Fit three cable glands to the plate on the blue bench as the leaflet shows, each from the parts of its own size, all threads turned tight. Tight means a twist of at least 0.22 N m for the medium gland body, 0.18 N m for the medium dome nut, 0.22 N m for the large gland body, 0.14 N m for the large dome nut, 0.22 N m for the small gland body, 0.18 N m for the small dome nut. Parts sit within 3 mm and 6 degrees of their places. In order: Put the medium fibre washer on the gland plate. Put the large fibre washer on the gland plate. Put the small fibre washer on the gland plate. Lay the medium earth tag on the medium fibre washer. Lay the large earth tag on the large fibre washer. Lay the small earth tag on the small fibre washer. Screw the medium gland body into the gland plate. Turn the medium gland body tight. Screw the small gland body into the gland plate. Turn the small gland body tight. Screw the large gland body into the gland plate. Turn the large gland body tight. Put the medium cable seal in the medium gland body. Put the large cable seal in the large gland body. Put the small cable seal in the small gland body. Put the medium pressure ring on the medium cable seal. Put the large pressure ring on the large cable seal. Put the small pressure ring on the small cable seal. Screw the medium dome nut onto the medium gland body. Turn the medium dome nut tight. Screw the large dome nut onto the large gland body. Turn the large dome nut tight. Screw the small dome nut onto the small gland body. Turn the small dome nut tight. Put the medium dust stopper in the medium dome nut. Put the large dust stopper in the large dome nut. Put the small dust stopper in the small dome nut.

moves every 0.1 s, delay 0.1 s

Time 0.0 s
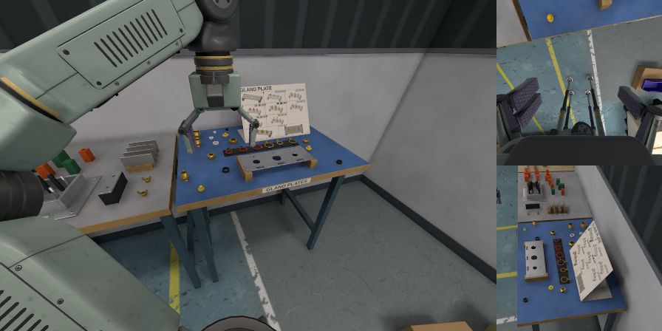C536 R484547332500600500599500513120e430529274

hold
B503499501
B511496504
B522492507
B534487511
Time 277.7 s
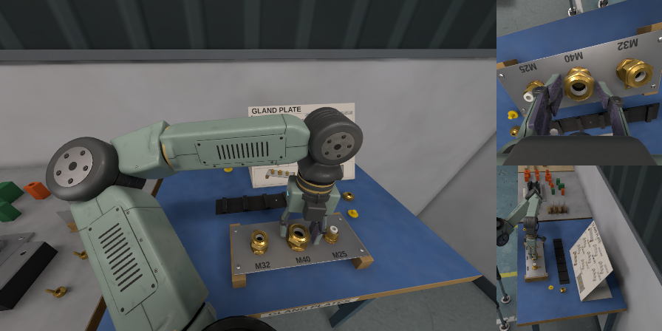C536 R529589307500600500401500490058e440543303

R500500500500443500500e500500500
R500500500500448500500e499494495
R500500500500466500500
hold
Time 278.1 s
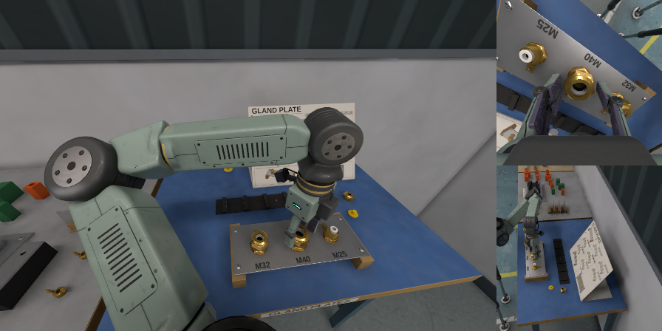C536 R529589307500600500435500424058e439541302

hold
hold
R500500500500506500484
R500500500500512500500
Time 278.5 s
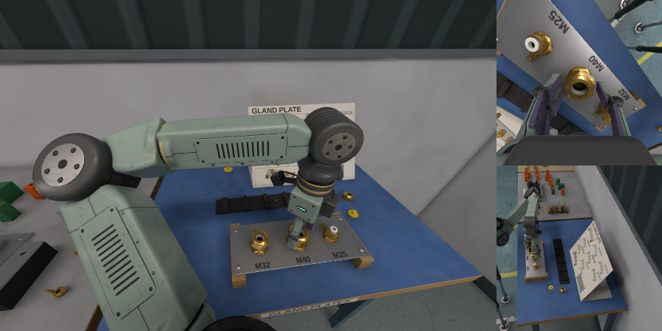C536 R529589307500600500439500421058e439541302

R500500500500522500500e502517514
R500500500500532500500
R500500500500543500500
R500501500500551500500e506524518
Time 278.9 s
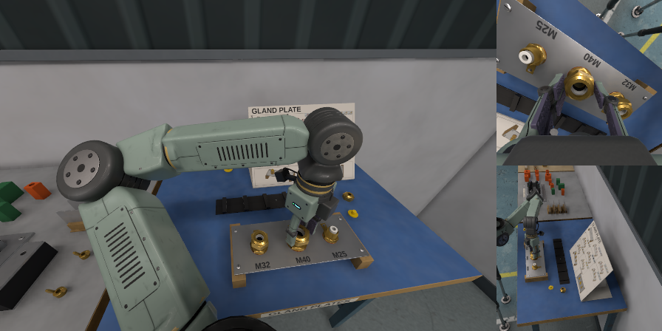C536 R529589307500600500414500449047e441549308

R500501500500555500500e503511508
R500501500500557500494e501504503
R500501500500556500500e501503502
R499501500500556500500e501502501
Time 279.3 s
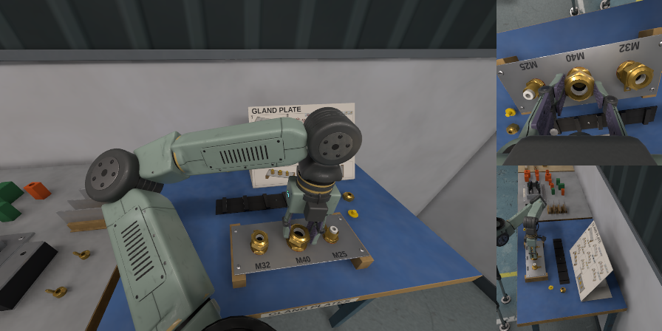C536 R529589307500600500403500525046e442553311

R499501500500556500500e499499499
R499501500500556500500e499499499
R499501500500557500500e499498498
R499501500500557500500e500501500
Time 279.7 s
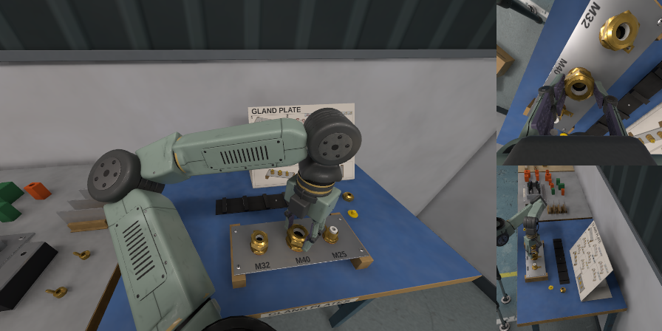C536 R529590307500600499451501587046e442553311

R499501500500556500500e501503502
R499501500500557500500e500502501
R499501500500557500500e499497498
R499501501500556500500e499498498
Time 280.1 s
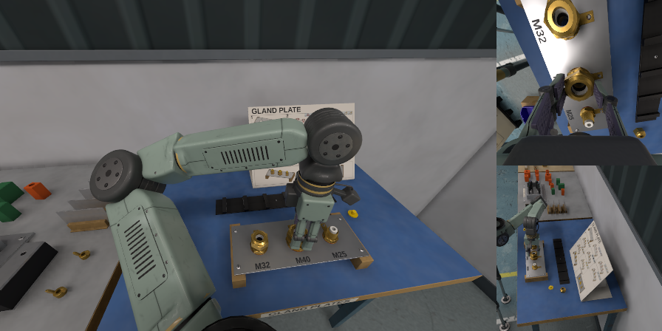C536 R529589307500600499529501596046e442553311

R499501501500557500500e499497497
R499501501501556500500e500501500
R499501501501557500500e500503502
R499501501500556500500e500502501
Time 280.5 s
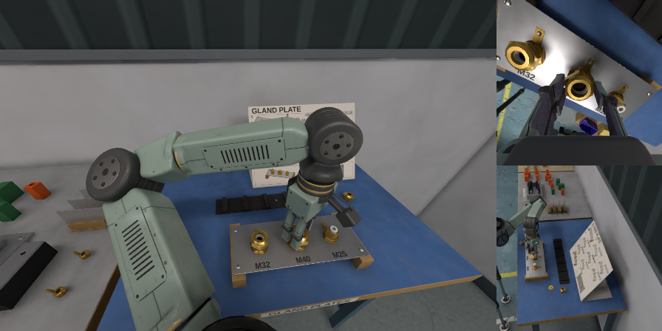C536 R529589307500600500590500544046e442553312

R499501501500556500500e499497497
R500501501500557500500e499498498
R500501501501556500500e500503502
R500501501501557500500e499502501
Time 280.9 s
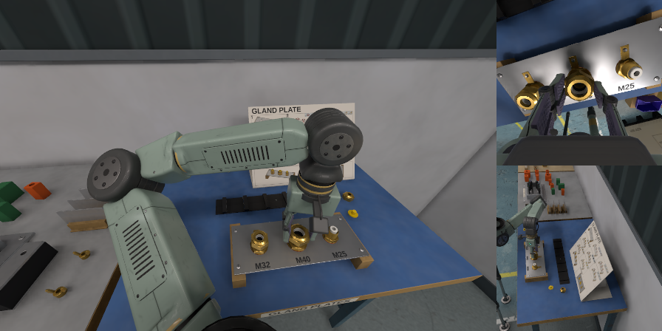C536 R529589307500600500594500465046e442553312

R500501501500556500500e499501500
R500500501500552500500e503511507
R500500501500533500500
R500500501500513500500
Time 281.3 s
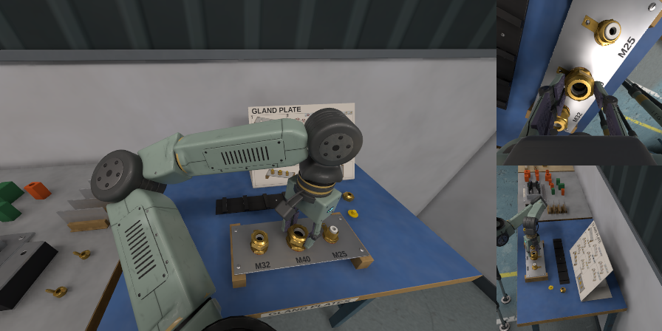C536 R529589307500600500544500410046e443556314

hold
hold
R500500501500494500512
R500500501500487500500
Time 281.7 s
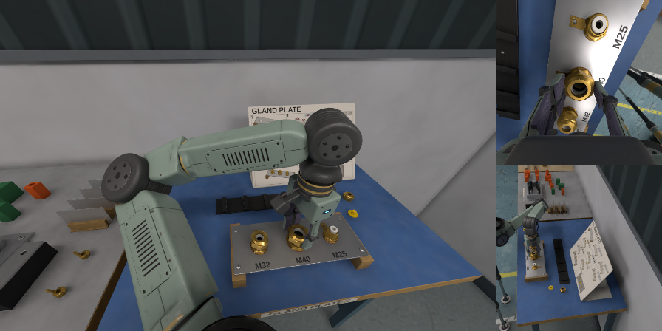C536 R529589307500600500540500408046e443556314

R500500501500477500500
R500500500500468500500e492478484
R500500499500458500500
R500500499500451500500
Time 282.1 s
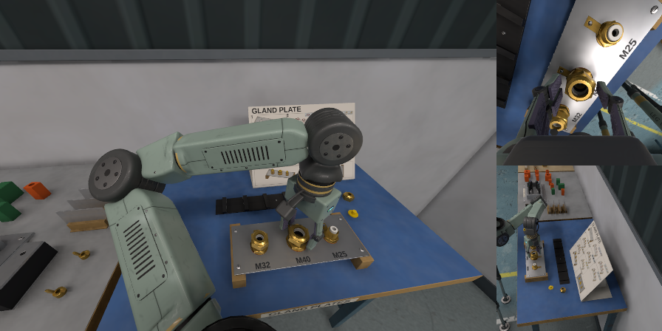C536 R529590307499600500570500429058e441548308

R500500500500448500500e496481485
R500500500500446499500e498495495
R500500500500447499500e499502500
R500500500500446500500e499499498
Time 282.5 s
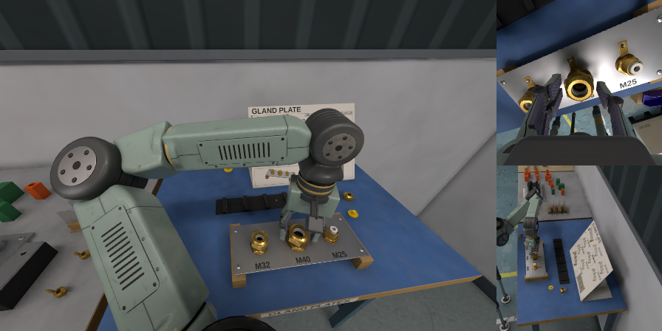C536 R529590307500600500600500496058e440544304

R500500500500447500500e500500500
R500500500500446500500e500501501
R500500500500448500500e500502502
R500500500500446500500e500500500
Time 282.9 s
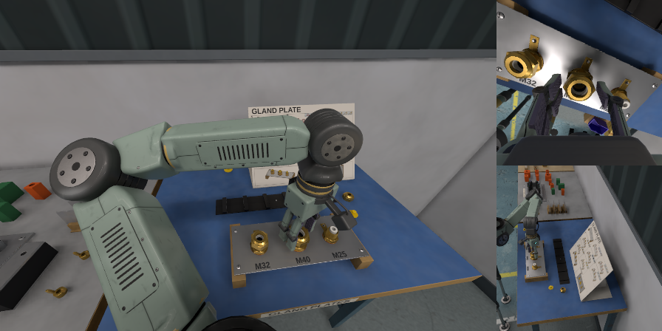C536 R529590307500600500575500566058e440544304

R500500500500446500500e500497497
R500500500500447500500e500500499
R500500500500446500500e500502501
R500500501500447500500e500502502
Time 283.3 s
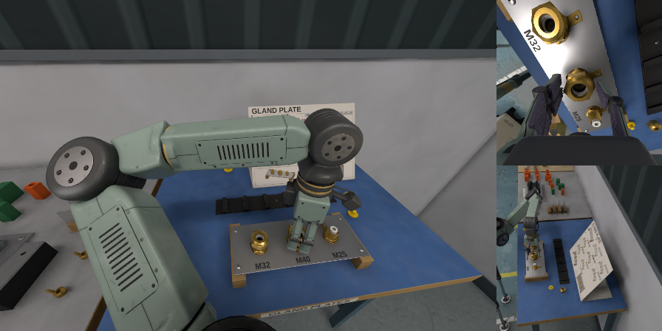C536 R529589307500600500508500600058e440543304

R500500500500446500500e500500500
R500500500500446500500e500503502
R500500500500446500500e500501500
R500500500500447500500e499498498
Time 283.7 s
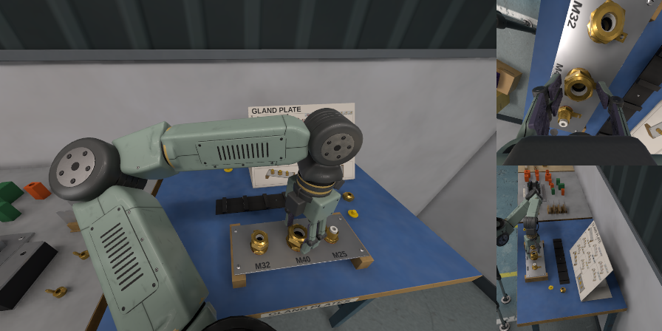C536 R529590307500600500436500577058e440544304

R500500500500447500500e499498498
R500500500500451500500e499498498
R500500500500468500500e500499499
hold
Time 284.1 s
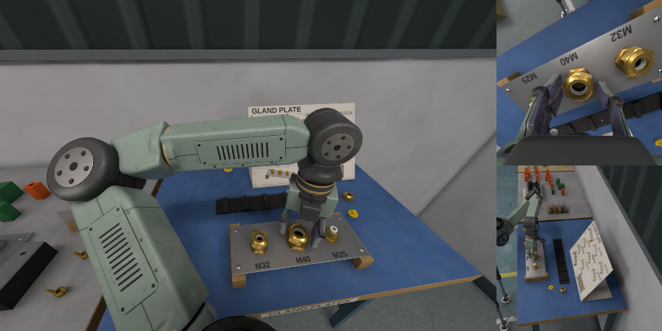C536 R529590307500600500401500516058e440543303

R500500500500498500500
hold
R500500500500501500480
R500500500500506500500
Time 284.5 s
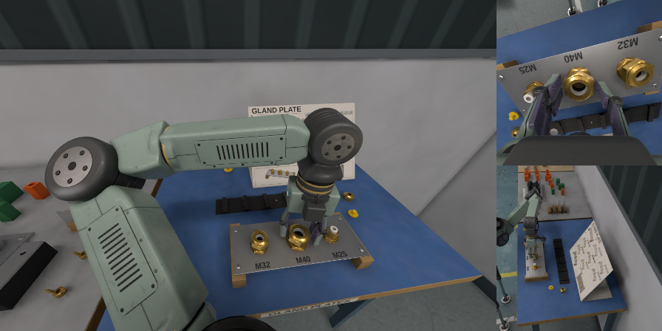C536 R529589307500600500401500512058e440543303

R500500500500512500500
R500500500500522500500
R500500500500531500500
R500500500500542500500
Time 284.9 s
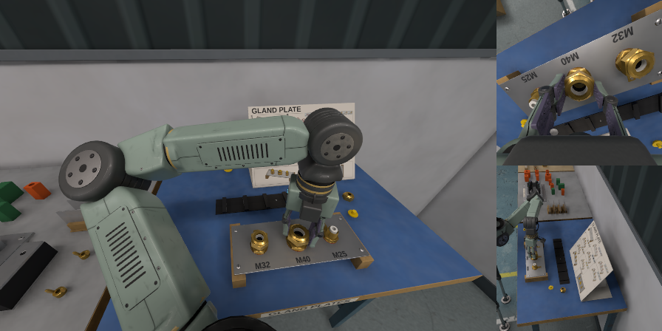C536 R529589307500600500408500540046e440548307

R500500500500548500500e505518514
R499500500500553500500e501506504
R499500500500553500490e499499499
R499500500500553500500e500502501
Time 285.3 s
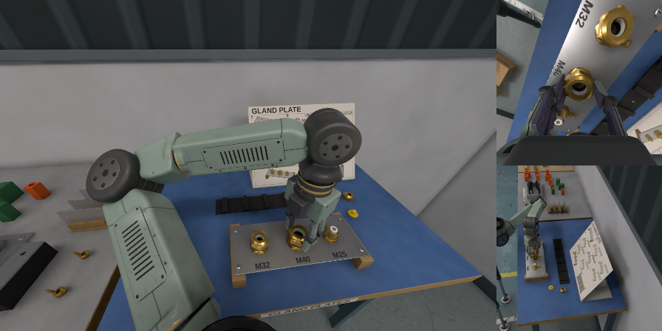C536 R529590307500600500458500591046e442552311

R499500500500553500500e501503502
R499500500500554500500e500500500
R499500501500553500500e500498499
R499500501500552500500e500502501
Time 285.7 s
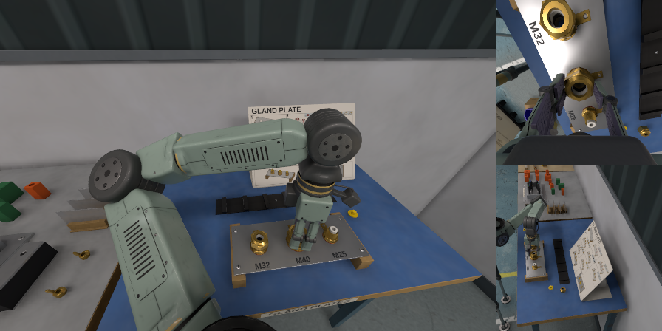C536 R529590307500600499532501595046e442553311

R499500501500554500500e500499499
R499500501500554500500e499498498
R499500501501554500500e499496497
R499500501501553500500e499498498
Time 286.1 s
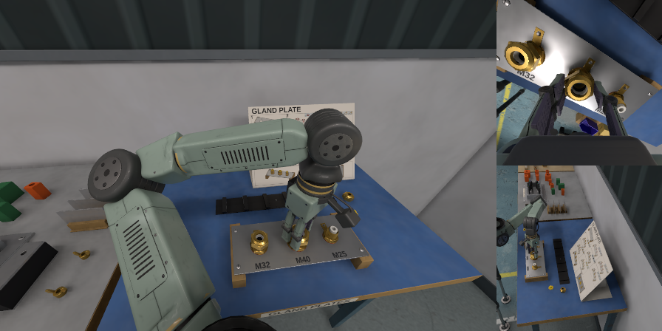C536 R529590307500600500589500545046e442553311

R499500501500552500500e500502501
R499500501501553500500e500504502
R500500501501553500500e499500500
R500500501500553500500e498499499
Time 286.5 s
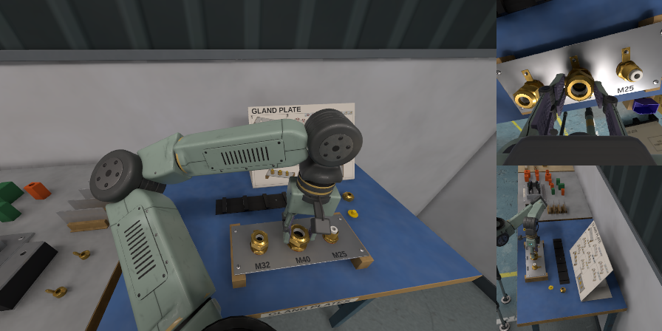C536 R529590307499600500596500471046e442553312

R500500501500552500500e497495496
R500500501500545500500e498498498
R500500501500539500500
R500500501500528500500
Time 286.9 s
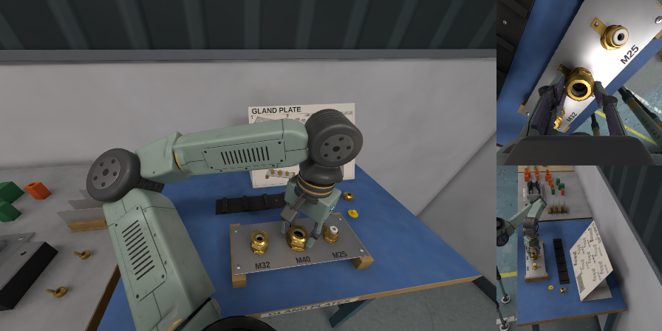C536 R529590307499600500554500416046e442554312

R500500501500519499500e502511506
R500500501500510499500
hold
hold
